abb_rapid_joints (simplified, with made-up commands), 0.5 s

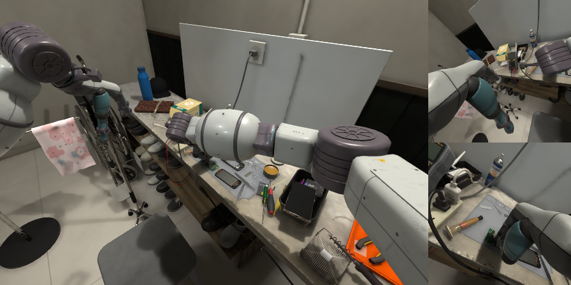R joints 114 7 -95 74 -133 97 -66, 859 85 26, 1 -1 -100, 70 -71 1, 0, tips 29 54 100, 26 59 153, 8 55 93. L joints 84 57 -26 117 56 -95 36, 725 346 276, 0 0 -100, -100 0 0, 119, tips 22 14 152, 30 -130 154, 6 -130 154. Torso joints 291. Camera 259 7 575, 80 7 -60, 8 -100 0
T_ROB_R: MoveAbsJ [114.4,7.0,-95.0,73.8,-133.5,96.7,-65.6], v10, fine, tool0;
T_ROB_R: g_MoveTo 0.0;
T_ROB_R: Set_thumb [29.5,54.3,99.8];
T_ROB_R: Set_index [26.0,58.8,153.3];
T_ROB_R: Set_middle [8.0,54.5,93.2];
T_ROB_L: MoveAbsJ [83.7,57.1,-25.5,117.0,56.0,-94.6,36.3], v10, fine, tool0;
T_ROB_L: g_MoveTo 119.0;
T_ROB_L: Set_thumb [21.5,13.5,151.9];
T_ROB_L: Set_index [29.9,-129.6,153.6];
T_ROB_L: Set_middle [5.8,-130.1,154.5];
Set_torso [290.9];

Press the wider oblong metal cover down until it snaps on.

T_ROB_R: MoveAbsJ [113.5,6.6,-95.6,72.6,-133.6,95.7,-65.8], v20, fine, tool0;
T_ROB_R: Set_thumb [30.4,54.8,100.1];
T_ROB_R: Set_index [25.4,60.2,154.1];
T_ROB_R: Set_middle [8.0,54.5,93.1];
T_ROB_L: MoveAbsJ [83.8,56.9,-25.7,116.6,55.9,-94.6,36.1], v10, fine, tool0;
